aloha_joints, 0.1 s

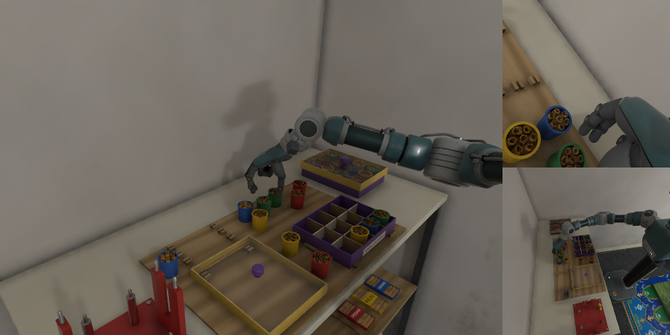R joints 64 36 -55 71 63 -63 1, 711 -179 939, -1 0 -100, 90 43 -1, 53, tips 15 13 125, 24 80 125, 6 81 125, -10 40 66, -22 39 60. Torso joints 708. Base. Camera 138 457 1412, 64 -64 -43, -70 -71 2
[1.116, 0.630, -0.967, 1.240, 1.095, -1.093, 0.020, 0.55, 0.015, 0.013, 0.125, 0.024, 0.080, 0.125, 0.006, 0.081, 0.125, -0.010, 0.040, 0.066, -0.022, 0.039, 0.060, 0.708, 0.000, 0.000, 0.000]

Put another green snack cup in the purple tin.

[1.112, 0.619, -0.970, 1.220, 1.080, -1.073, 0.021, 0.55, 0.015, 0.013, 0.125, 0.024, 0.081, 0.125, 0.006, 0.081, 0.125, -0.010, 0.040, 0.065, -0.021, 0.039, 0.060, 0.708, 0.000, 0.000, 0.000]
